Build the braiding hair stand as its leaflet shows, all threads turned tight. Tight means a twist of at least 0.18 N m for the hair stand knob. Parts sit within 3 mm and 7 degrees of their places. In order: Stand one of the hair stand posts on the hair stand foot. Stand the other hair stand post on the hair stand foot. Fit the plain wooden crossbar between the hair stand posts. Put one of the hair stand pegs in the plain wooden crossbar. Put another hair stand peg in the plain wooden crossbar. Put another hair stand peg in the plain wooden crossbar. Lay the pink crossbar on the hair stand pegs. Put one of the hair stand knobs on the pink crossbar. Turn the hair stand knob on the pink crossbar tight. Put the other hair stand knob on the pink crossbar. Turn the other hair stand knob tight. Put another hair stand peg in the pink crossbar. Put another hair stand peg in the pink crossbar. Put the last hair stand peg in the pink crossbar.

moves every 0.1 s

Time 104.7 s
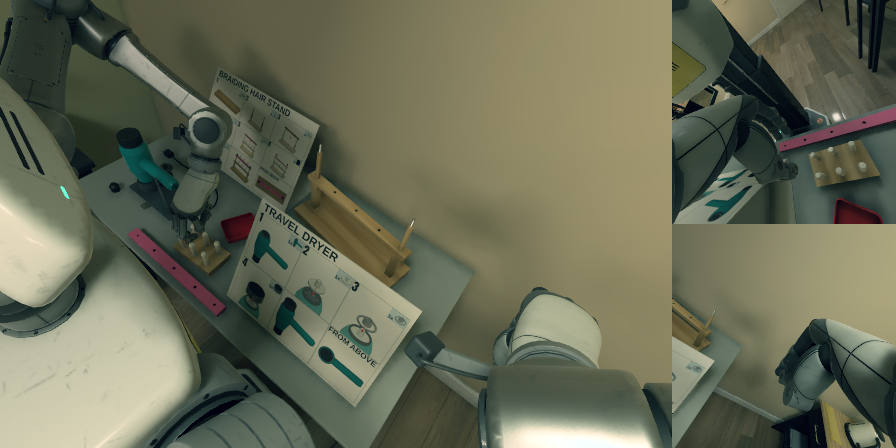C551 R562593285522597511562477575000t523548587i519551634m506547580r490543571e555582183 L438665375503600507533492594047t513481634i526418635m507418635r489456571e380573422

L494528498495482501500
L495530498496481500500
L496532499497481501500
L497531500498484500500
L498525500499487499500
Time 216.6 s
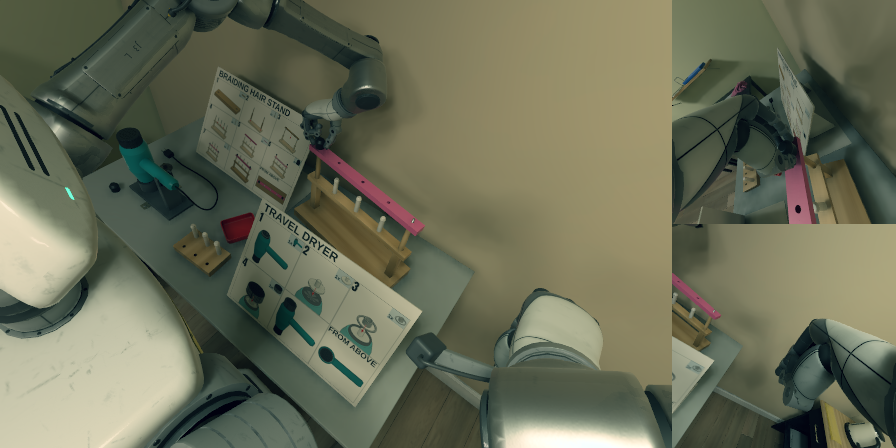C551 R563593285522597511562477575000t523548587i519551634m506547580r490543571e555582183 L506641433501600500579500439019t515468634i526434635m507433635r489456564e452552405

L498499501500550500500t501483495i499507498r500499497
L499499500500552500500t501483495m500508497
L499499500500552500500t501483495r500499498e467483507
L499499500500552499500t501483495i498508497m500509496
L498499500500552499500t501483495r500499499
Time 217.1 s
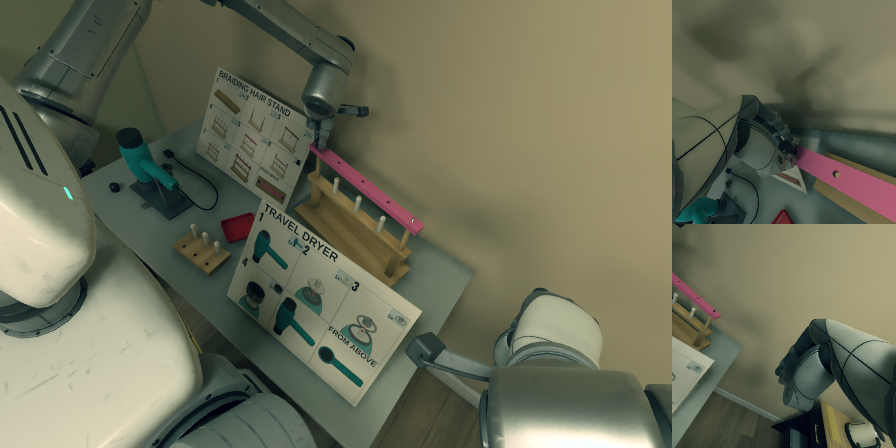C551 R563593285522597511562477575000t523548587i519551634m506547580r490543571e555582183 L506642433500600500499500400018t516468634i526434635m507433635r489455561e436543408

L498499500500552499500t501483495r499499499
L499499500500551499500t501483495i499507498e454506516
L499499500500551499500t501483495
L498499500499549499500t501483495
L498499500499544499500t501483495
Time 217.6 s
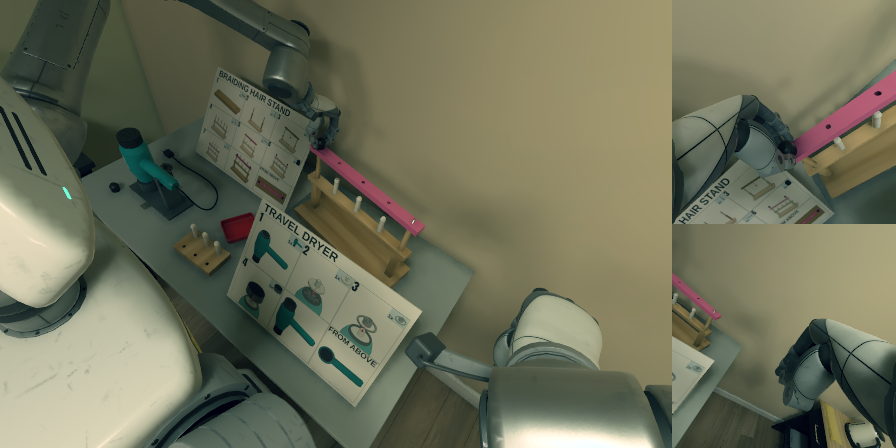C551 R562593285522597511562477575000t523548587i519551634m506547580r490543571e555582183 L506642432498600500421499439018t516468634i526434635m507433635r488454560e413547415

L499499502499536498500t501483495
L499499502499526498500t500483495
L499499502499515498500t500483495
L498499501499506498500t500483495
Lt500483495
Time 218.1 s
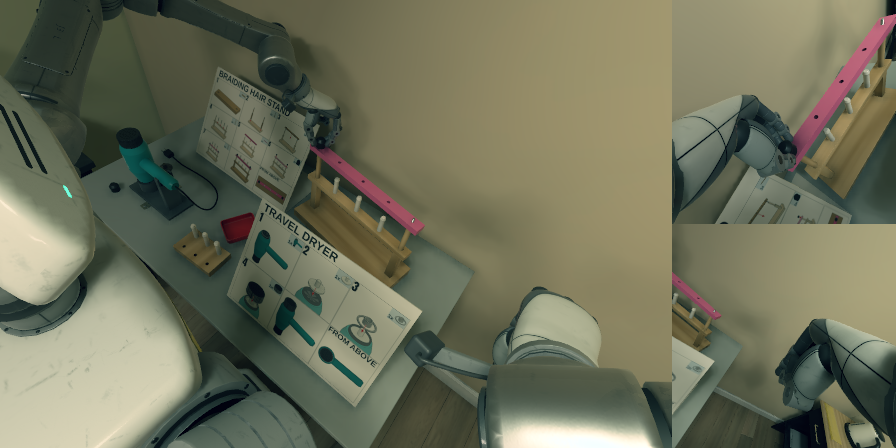C551 R562593286522597511562477575000t523548587i519551634m506547580r490543571e555582183 L506642433500600500405501468018t516468634i526434635m507433635r488454560e402558421

L499499499t500483495
L499499500500500500500t500483495
L499499500t500483495
Lt500483495
Lt500483495
Lt500492498i499504499m500504498
L499499499500499500500t500501500i500501500m500501500
L499499499500495500500i500499500m500499500e507492497
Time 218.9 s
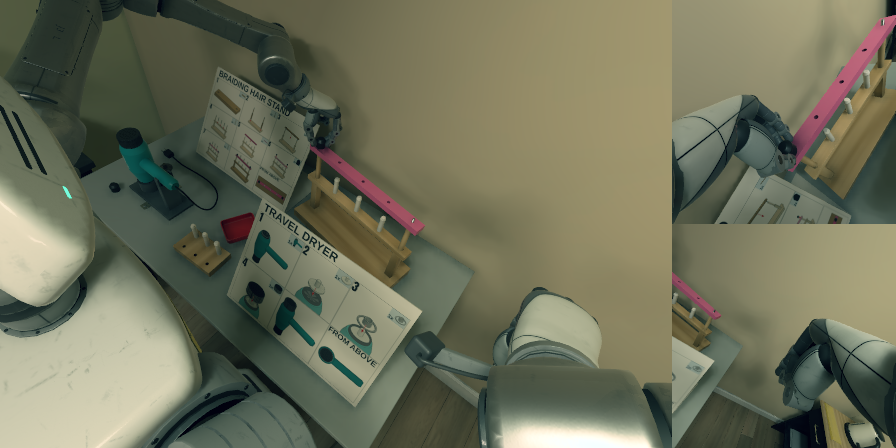C551 R562593285522597511562477575000t523548587i519551634m506547580r490543571e555582183 L506641433500600500405500468020t515469634i526434636m507432635r488454560e402558421

L499499499500490500500e511485494
L499500499500482500500t500500499i500499500m500499500
L500500499500472501500t500501500i500498500m500499500
L500499499500462501500t499504500i500494500m500495500r500500501e534475485
L500498500500453501500t499508500i500490500m500491500r500502505
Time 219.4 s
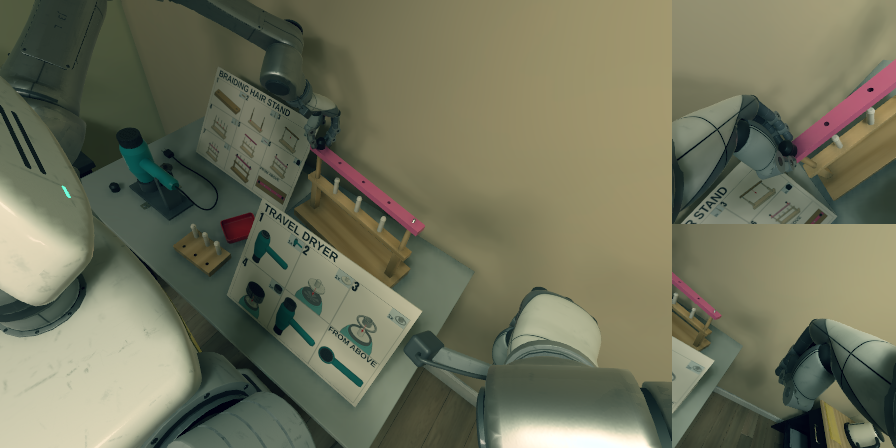C551 R562593285522597511563477575000t523548587i519551634m506547580r489543571e555582183 L507642432500600499425499434025t515471634i526431635m507430636r488454560e412547415

L500498500501448501500t499506500r501503507
L499498500502447501500t500503500r501503507
L499499500502446501500r501501506
L498499499501446501500r500500504
L498500499500446502500
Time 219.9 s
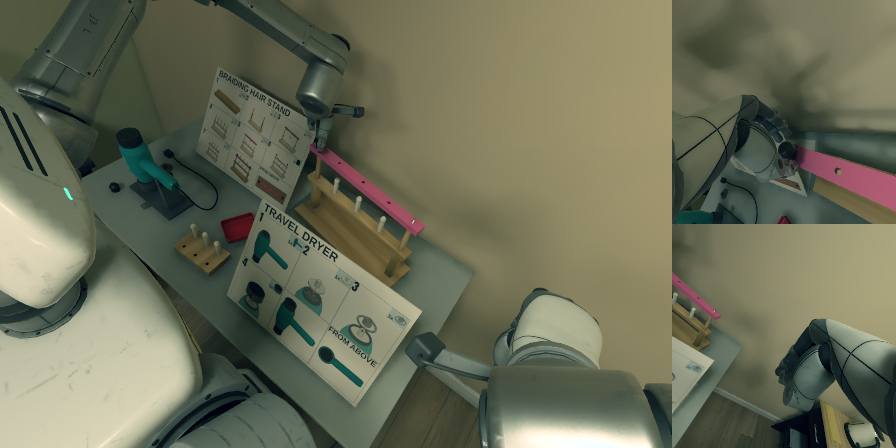C551 R563593285522597511563477575000t523548587i519551634m506547580r490543571e555582183 L507641433501600500509499400039t514477634i526422636m507422636r490457570e435544409

L498500499500446502500e545516488
L498500499500446501500
L498500498500447501500
L498501498500450501500
L499500499500455501500
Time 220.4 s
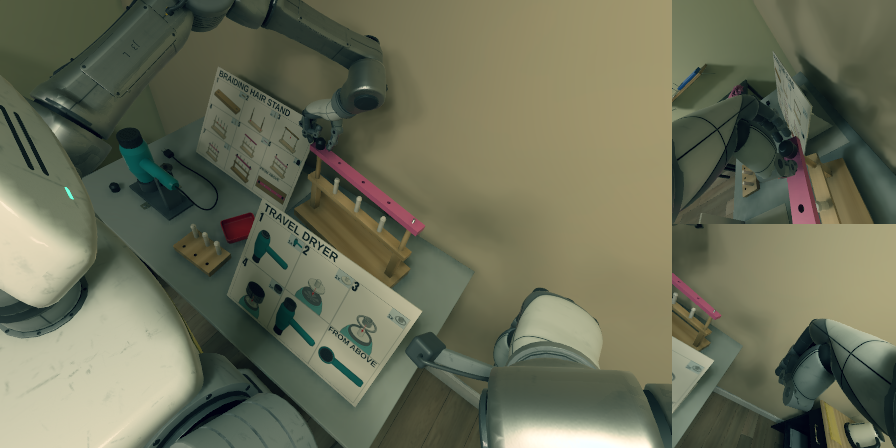C551 R563593285522597511563477575000t523548587i519551634m506547580r490543571e555582183 L506641432500600500586500449039t514477634i526422636m507422636r489457571e452554406

L498500499499464501500
L498500499499474500500
L498500499499484500500
hold
hold
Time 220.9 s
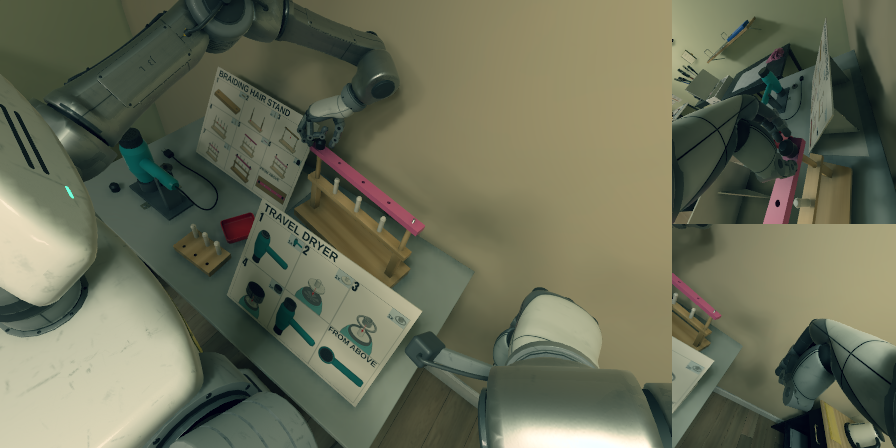C551 R562593285522597511562477575000t523548587i519551634m506547580r490543571e555582183 L506641432500600500599500488039t514477634i526422636m507422636r489457571e456561406

hold
Lt501497500i500504500m500504500
Lt501495500i500506500m500506500
hold
Lt501496500i500506500m500506500
Lt501496500i500506500m500506500
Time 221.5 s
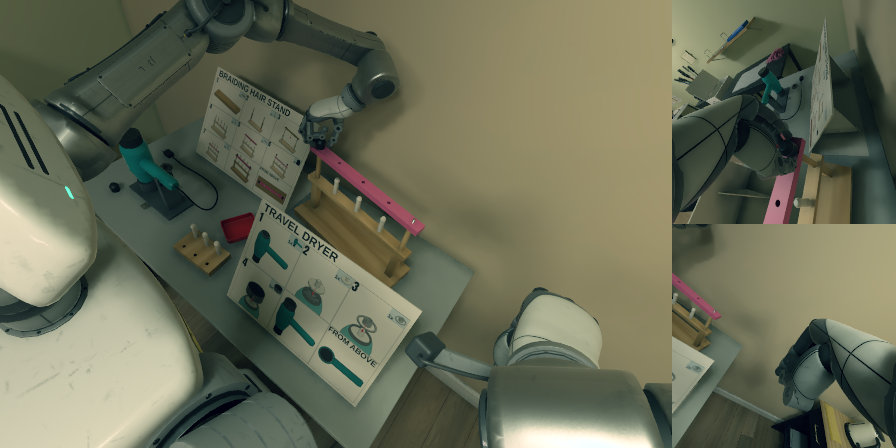C551 R562593285522597511562477575000t523548587i519551634m506547580r490543571e555582183 L507641432500600499599500488027t515472634i526429636m507428636r489457571e456561406

Li500506500m500506500
Lt501496500i500506499m500506499
Lt500499500i499502499m500501499
Lt501492498i499503499m500503498r500500499
Lt501485496i499506498m500505497r500500497
Lt502482495i499508498m500508497
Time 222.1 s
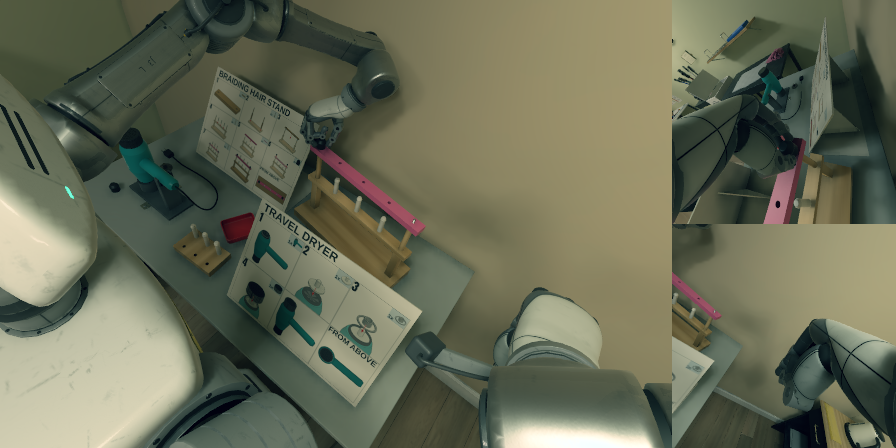C551 R562593285522597511562477575000t523548587i519551634m506547580r490543571e555582183 L506642432500600499599500488019t515468634i526433635m507433635r489457569e456561407

Lt501484495i498509497r500500497
L498499499500504500500t501484495i498510497m499509497r500500497
L498499499500511500500t501484495r500500497e501493496
L499499500500521499500t501484495r500499497
L498499500500532499500t501484495r500499497
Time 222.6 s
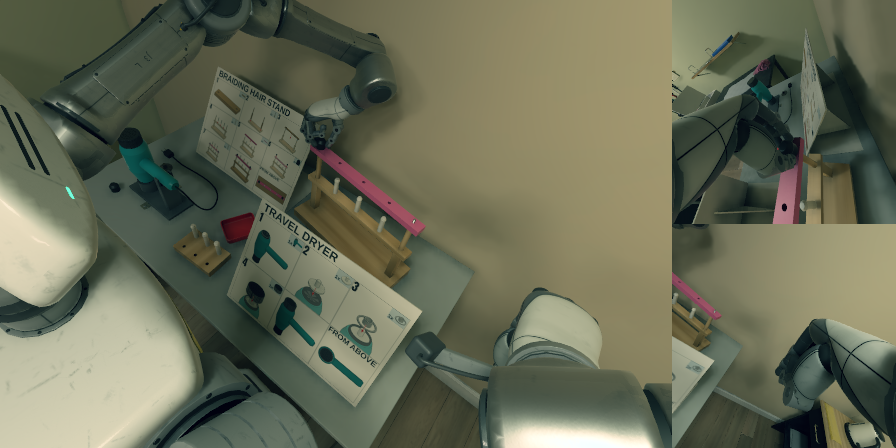C551 R563593285522597511562477575000t523548587i519551634m506547580r490543571e555582183 L507642432500600499594500467018t516468634i526434635m506434635r489456564e455558406

L498499500500541499500t501484495r500499497
L499499500500548500500t501484495r500499497
L499499500500551500500t501484495
L499499500500551499500t501484495r500499499e471479505
L499499500500551499500t501484495r500498499
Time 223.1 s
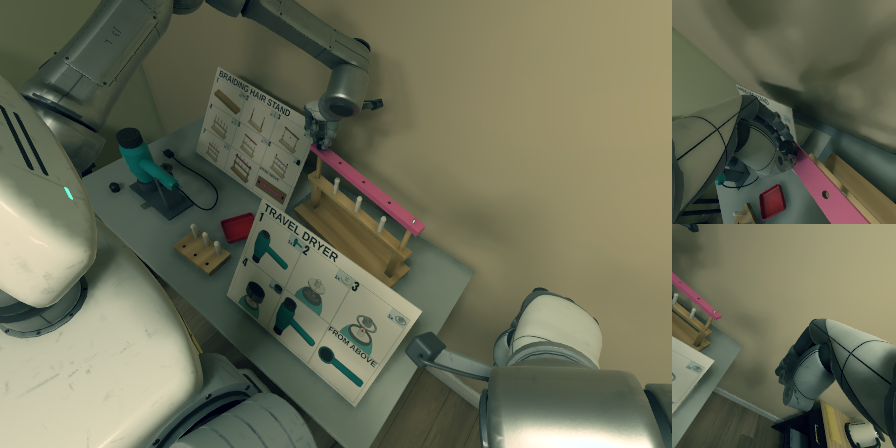C551 R562593285522597511562477575000t523548587i519551634m506547580r490543571e555582183 L507642432499600500536500407018t516468634i526434635m506434635r489455561e444547407

L498499500500552499500t501484495
L498499500500552499500t501484495m500507497
L498499500499551499500t501484495e455500515
L499499500499551499500t500484495
L499499500499552499500t500484495
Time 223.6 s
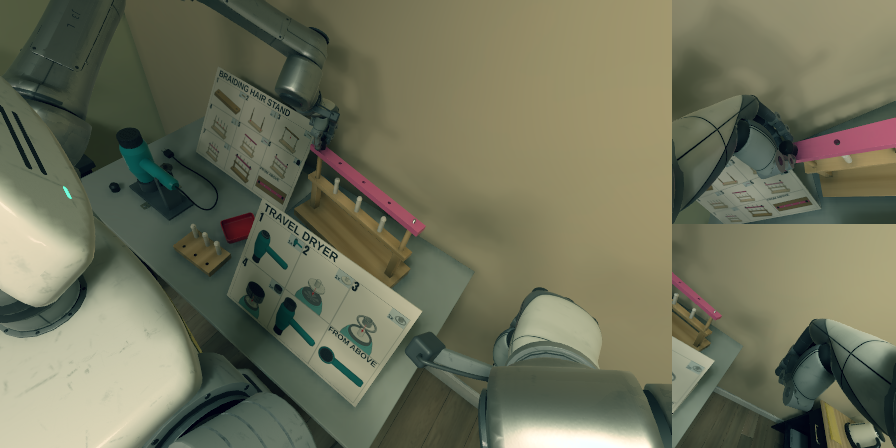C551 R562593285522597511562477575000t523548587i519551634m506547580r490543571e555582183 L507642432499600500446499416018t515468634i526434635m506434635r489453560e422544413

L498499500499549499500t500484495
L498500500499544499500t500483495
L499499501499535498500t500483495
L499499502499526498500t500483495
L499499502499516498500t500483495
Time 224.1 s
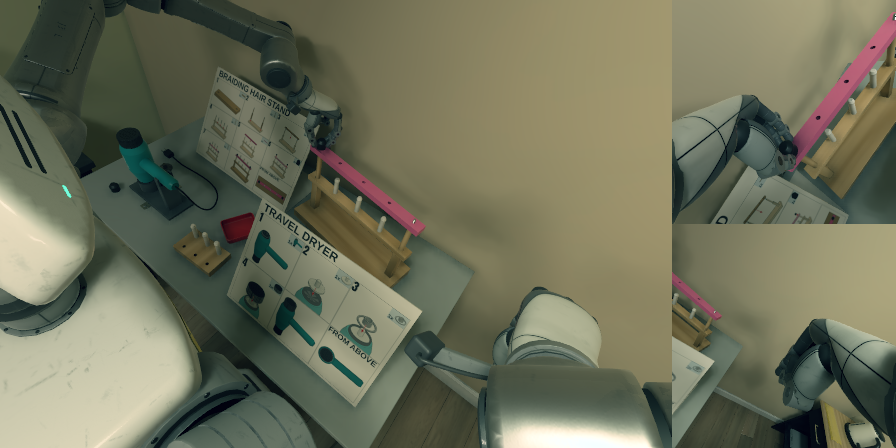C551 R562593286522597511562477575000t523548587i519551634m506547580r489543571e555582183 L507642432499600501405500467018t515468634i526434635m506434635r489453560e403558421

Lt500483495
Lt500483495
L499499499499500500500t500483495
Lt500483495
Lt500483495
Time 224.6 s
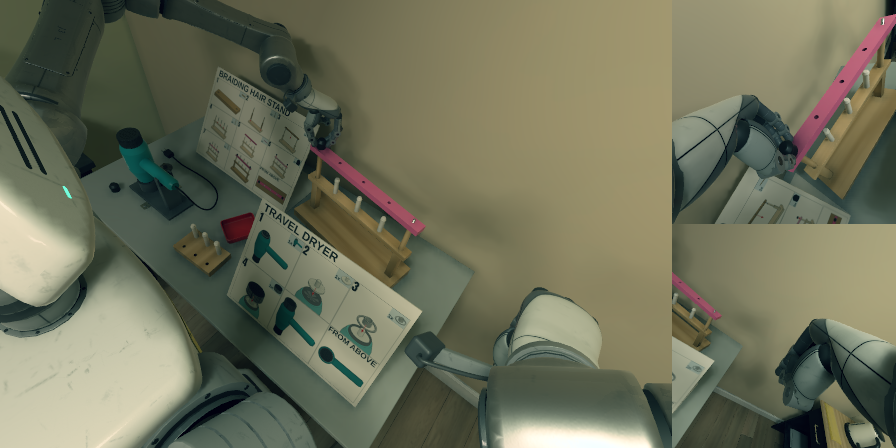C551 R562593285522597511562477575000t523548587i519551634m506547580r490543571e555582183 L507642432500600500405500468018t515468634i526434635m506434635r489453560e403559421

Lt500483495
Lt500483495
Lt500483495
L499499498t499483495
Lt499483495
Lt499483495
Lt499483495
Lt499483495
Lt499487497i499506498m500505498
L499498500500499500500t500496499i500502499m500502499
L499498500500497500500t500501500i500499500m500499500e505495498
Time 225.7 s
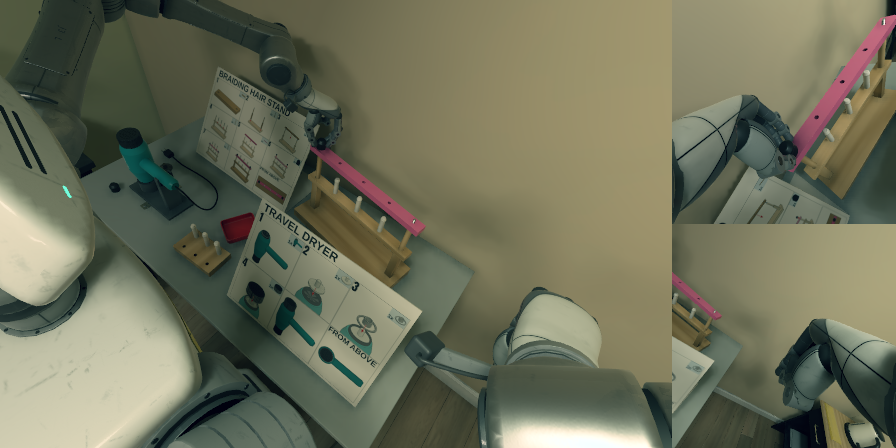C551 R562593286522597511562477575000t523548587i519551634m506547580r490543571e555582183 L507642432500600500406500467020t515470634i526433635m506433635r489453560e403558421

L499499500500493500500e508488495
L499499499500487500500i500499500m500499500
L498499499500477500500t500501500i500499500m500499500
L498499499500467500500t500502500i500497500m500497500e528472486
L499499500501457501500t499507500i500491500m500492500r500501503e533481488
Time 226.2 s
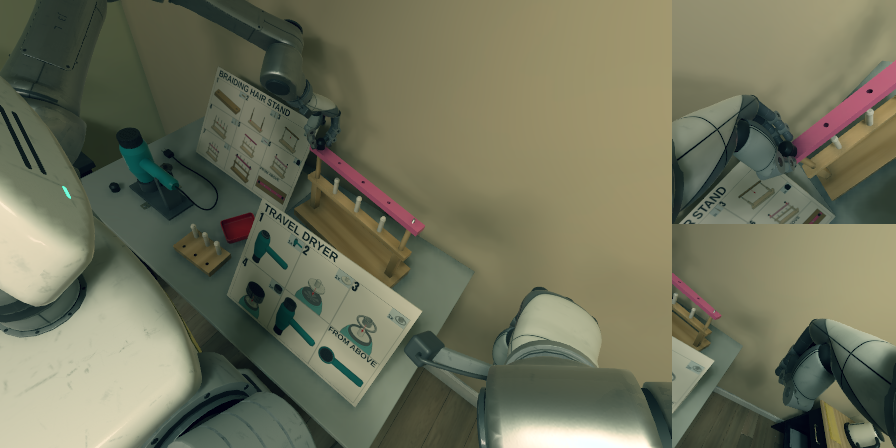C551 R562593285522597511562477575000t523548587i519551634m506547580r490543571e555582183 L507642432500600498425499434025t515472634i526431635m506431635r489453560e410549417

L499498501501450501500t499507500i500491500m500491500r500503506
L499499501502447501500t499505500r500503507
L499498501502446501500t500501500r500502507
L499499500501446501500t500499500r500501505
L498499499501446501500e550506485
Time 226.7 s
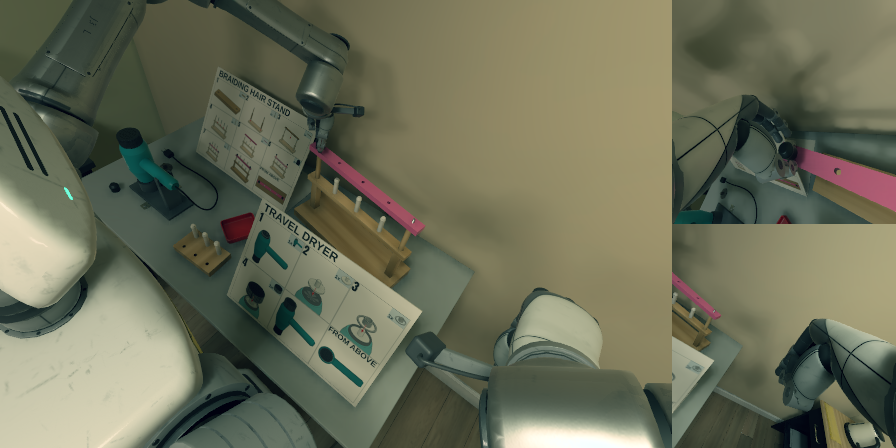C551 R563593285522597511563477575000t523548587i519551634m506547580r490543571e555582183 L507641433502600499509499400038t514477634i526423635m506423635r489457570e431545411

L498500499501446502500r500500502
L498500499500446502500
L498500499500446501500
L498500499500448501500
L498501499500453501500e526526496
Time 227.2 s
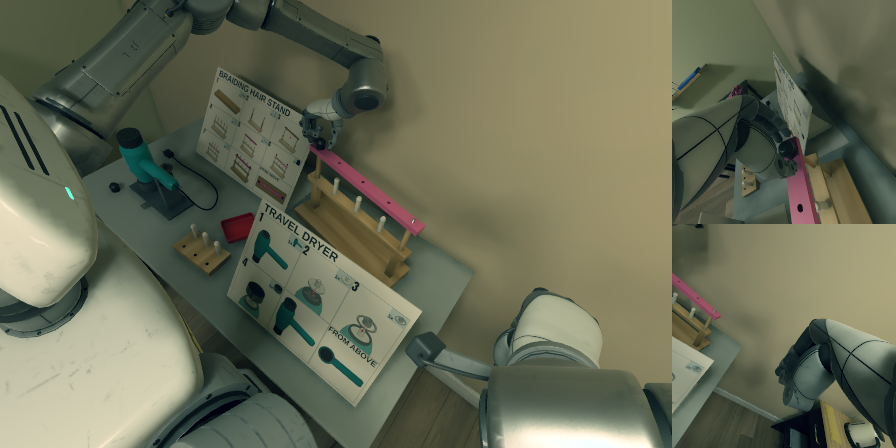C551 R563593285522597511562477575000t523548587i519551634m506547580r490543571e555582183 L507641432500600500586500449038t514477634i526423635m506423635r489457571e450554407

L498501499499459500500
L498499499499469500500
L497500499499479500500
L498500499500489500500
hold
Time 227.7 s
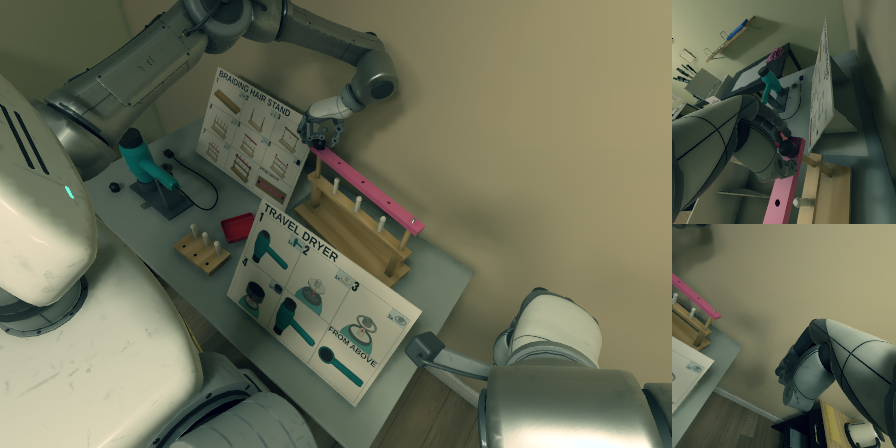C551 R562593285522597511562477575000t523548587i519551634m506547580r490543571e555582183 L506642432500600500599500489038t514477634i526423635m506423635r489457571e455562407

hold
hold
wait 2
L497499501
hold
hold
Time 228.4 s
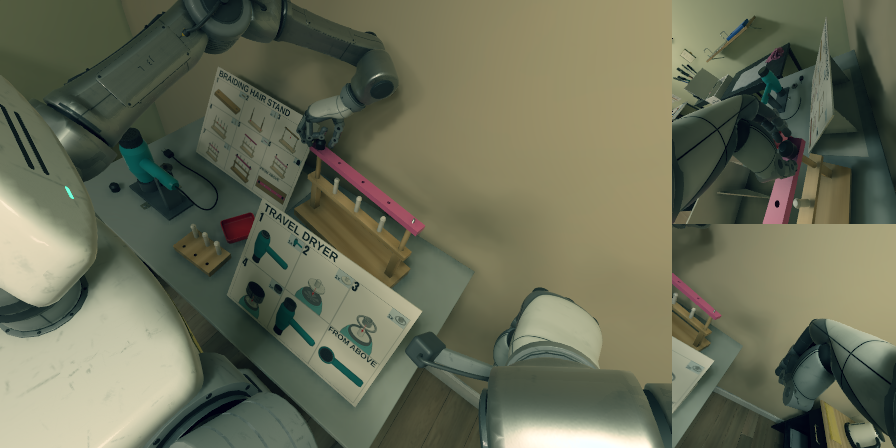C551 R562593285522597511562477575000t523548587i519551634m506547580r490543571e555582183 L506642432500600500599500489038t514477634i526423635m506423635r489457571e455562407

hold
Lt500497500i499504500m500503500
Lt501496500i499505500m500505500
Li500505500
Lt501496500i500505500m501505500
Li500505500m501505500
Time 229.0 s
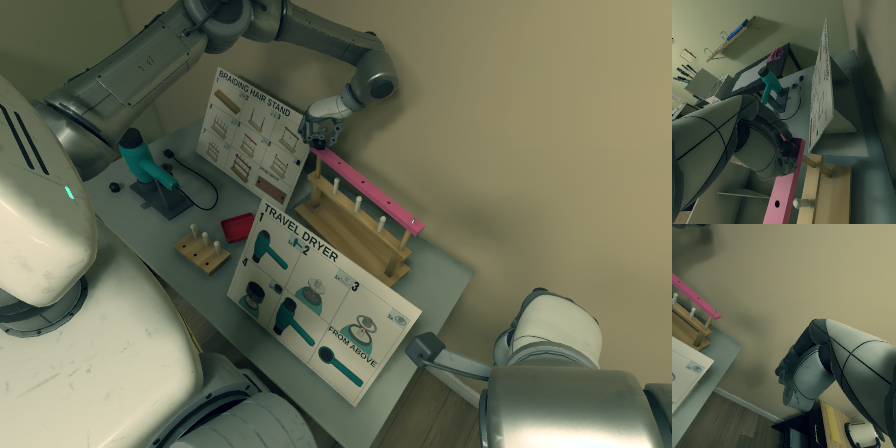C551 R562593285522597511562477575000t523548587i519551634m506547580r490543571e555582183 L506641432500600500599500489028t515472634i526428635m507428635r489457571e455562407

Lt500497500i500505500m500505500
Lt500497500i500505500m500505500
Lt500499500i500505500m500505500
Lt500501500i500503500m500500499
Lt501493499i499503499m500503499r500500499
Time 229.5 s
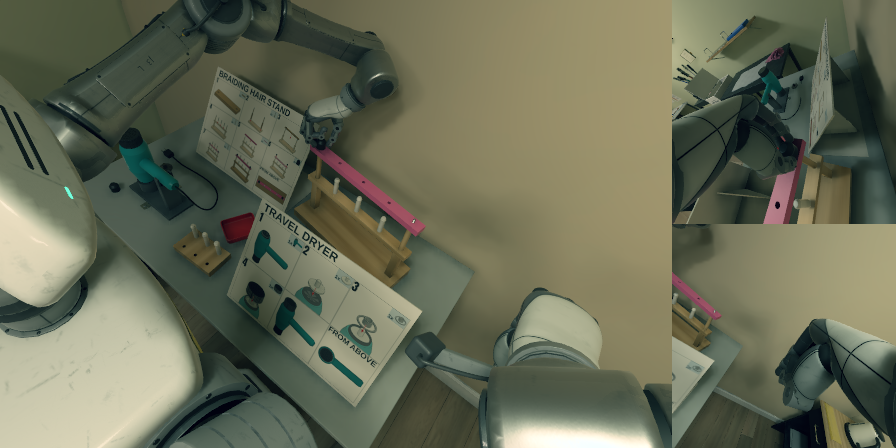C551 R562593285522597511562477575000t523548587i519551634m506547580r490543571e555582183 L506641432500600500599500489022t515472634i526435636m507433636r489457571e455562407

Lt501485497i499504498m499505498r500500497
Lt502481495i499507497m499508497
L499499500500504500500t501483495i499508497r500500497
L499499500500511500500t501483495i498510497m500510496r500500497
L498499500500522500500t501483495r500500497
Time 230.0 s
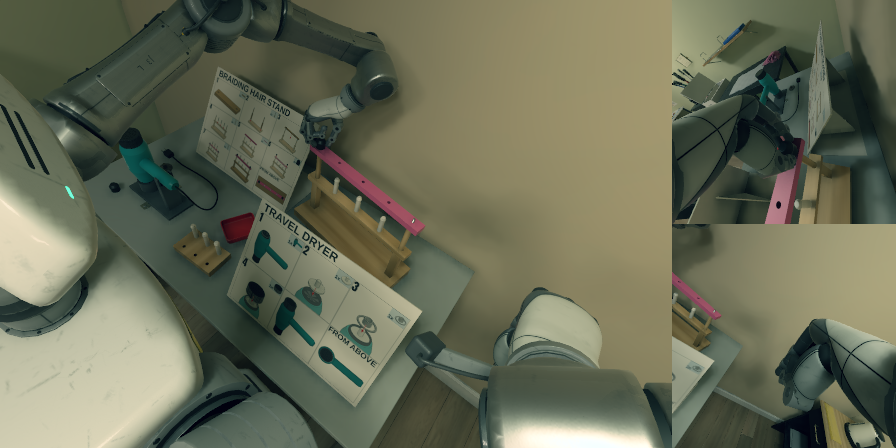C551 R563593285522597511562477575000t523548587i519551634m506547580r490543571e555582183 L506642433500600500598500482019t515469634i526434635m506433635r489457567e455561407

L498499500500532500500t501483495r500500497
L498499500500541500500t501483495m500509497r500499497
L498499500500547499500t501483495i499509497r500499497e481476500
L499499500500551499500t501483495r500499497
L499499500500552500500t501483495
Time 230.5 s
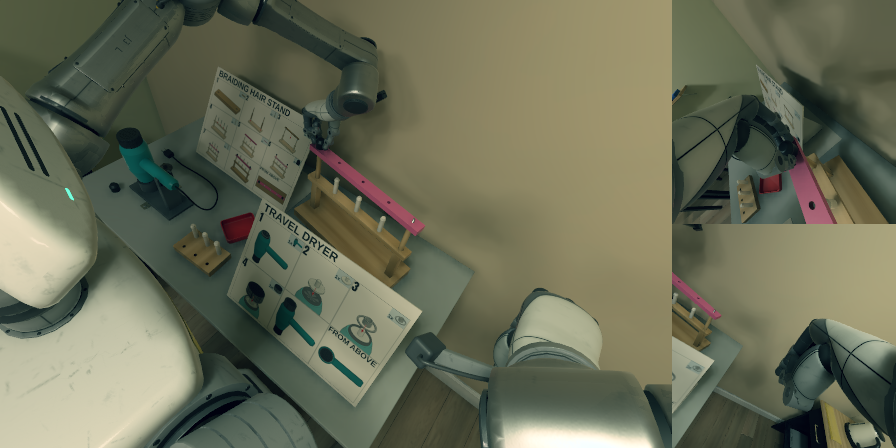C551 R562593285522597511562477575000t523548587i519551634m506547580r490543571e555582183 L506642433500600500560500420018t515469634i526435635m507434636r489456562e446550407

L499499500500552500500t501483495r500499498
L498499500500551499500t501483495e462489511
L498499500500551499500t501483495m499509496r500498499
L498499500500552499500t501483495
L499500500499552499500t501483495
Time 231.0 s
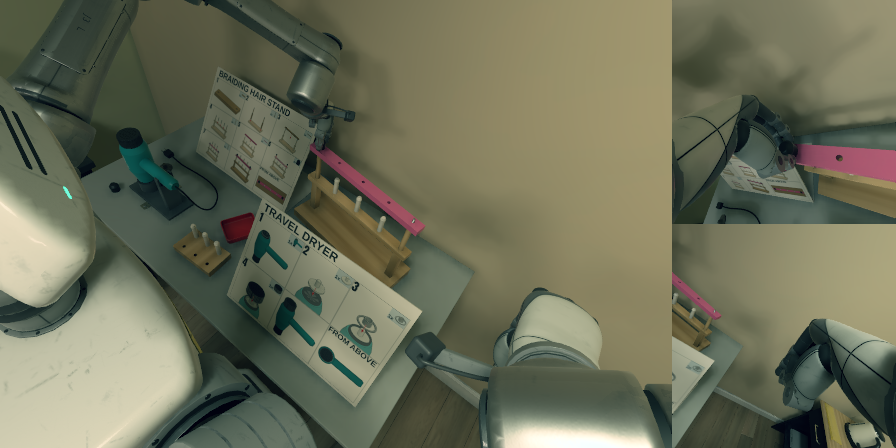C551 R562593285522597511562477575000t523548587i519551634m506547580r490543571e555582183 L507642432499600500471500404018t515469634i526435635m507434635r489453560e425545412

L498500500499552499500t501483495e455513515
L498500500499549499500t501483495
L498500500499544499500t501483495
L499499502499535498500t501483495
L499499502499525498500t501483495
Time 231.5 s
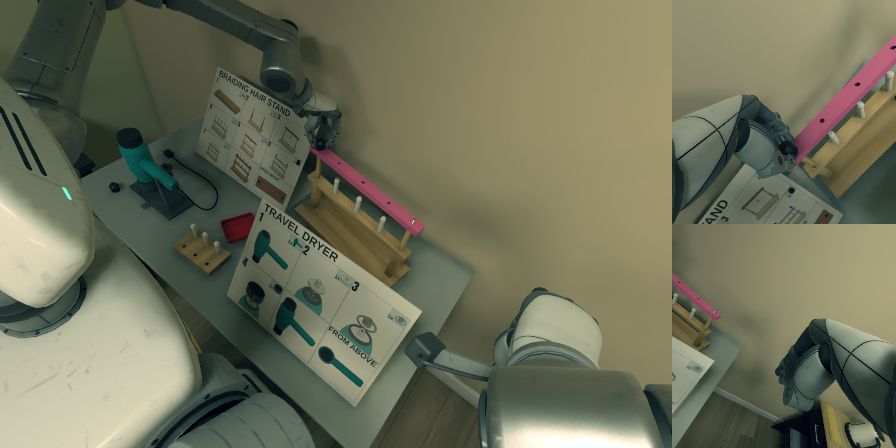C551 R562593285522597511562477575000t523548587i519551634m506547580r490543571e555582183 L507642432499600501410499456018t515469634i526435635m507434635r489453560e406554419

L499500502499515498500t501483495
L498499501499506499500t501483495
Lt501483495
Lt501483495
Lt501483495
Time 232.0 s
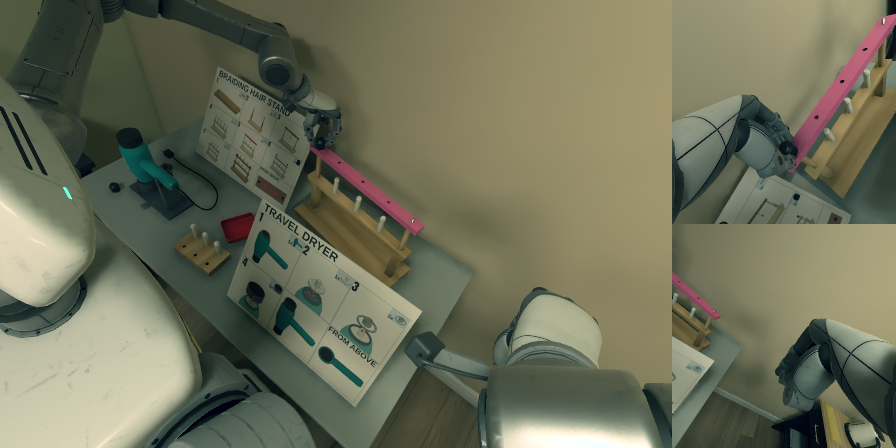C551 R562593285522597511562477575000t523548587i519551634m506547580r490543571e555582183 L507642433500600500405500468018t515469634i526435635m507434635r489453560e402559421

Lt501483495
L499499499t501483495
Lt501483495
L500499499t501483495
Lt501482495
Lt501482495
Lt501483495
Lt500487496i499506498m500506497
Lt500495499i500502499m500502499
L498499499500498500500t500501500i500499500m500499500
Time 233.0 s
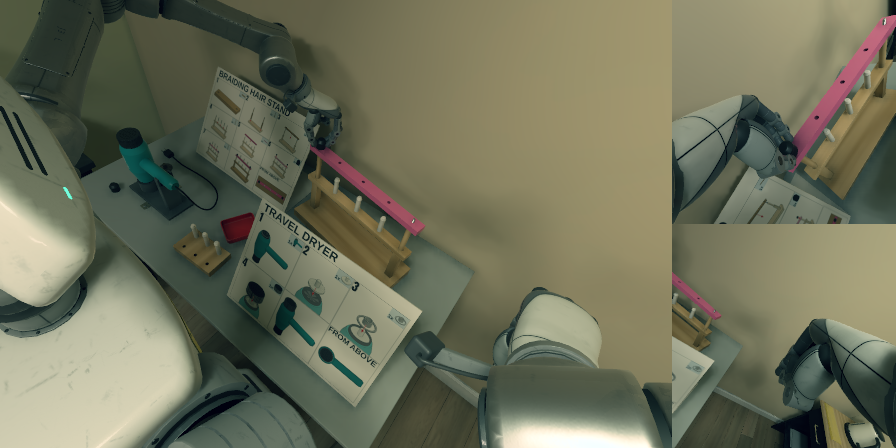C551 R562593285522597511562477575000t523548587i519551634m506547580r490543571e555582183 L507642432500600500405500468019t515469634i526435635m507434635r489453560e402559421

L498499499500493500500
L499499499500487500500t500501500i500499500
L499500499500477500500i500499500m500499500e521474489
L499500499500468500500t500502500i500497500m500497500
L499499499501458501500t499506500i500492500m500492500r500501503
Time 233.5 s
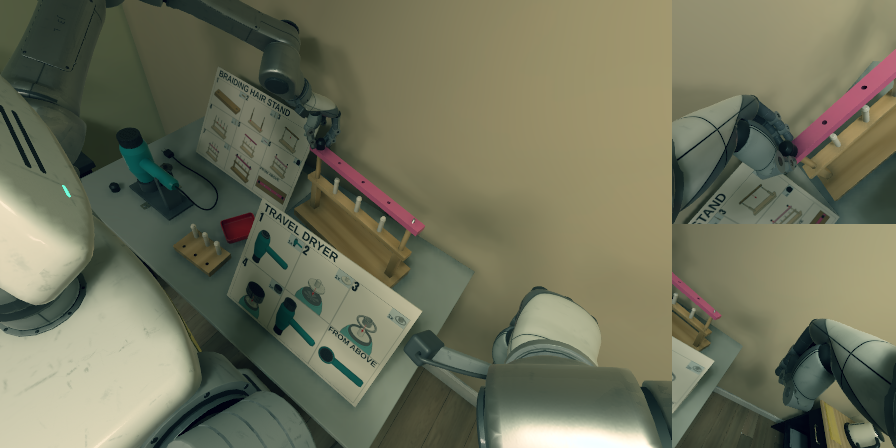C551 R562593286522597511562477575000t523548587i519551634m506547580r490543571e555582183 L507642432501600499420500440024t515471634i526432635m507431635r489453560e409550417

L499498500501451501500t499507500i500490500m500491500r500501505e546477481
L499498500501447501500t499504500r500501506
L498499500501446501500t500501500r500501506
L498499500501446501500t500499500i499499500r500501505
L498499500501446501500r500502504e551506484
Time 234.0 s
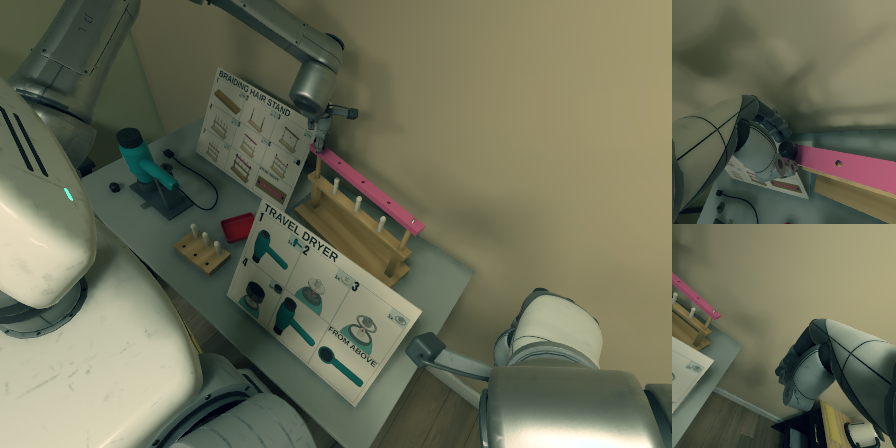C551 R563593285522597511563477575000t523548587i519551634m506547580r490543571e555582183 L506642432501600499499499400038t514477634i526422635m507422636r489455569e432544410

L498499499500446502500
L499499499500446502500
L498501499500446501500r500500501
L498501499500448501500
L498500498499453501500
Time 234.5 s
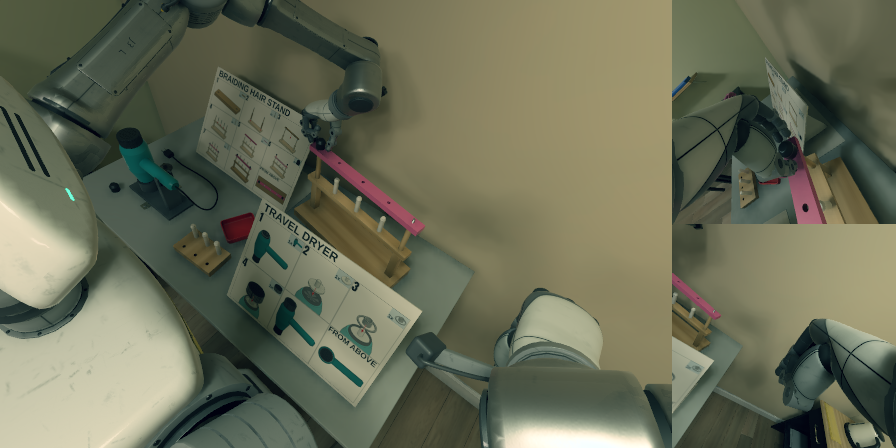C551 R563593285522597511563477575000t523548587i519551634m506547580r490543571e555582183 L506642433501600501581500442038t514476634i525422635m507422636r489457571e451552406

L498500498499459501500e520524498
L498500499499469500500
L498500499500479500500
L498500499500489500500
hold
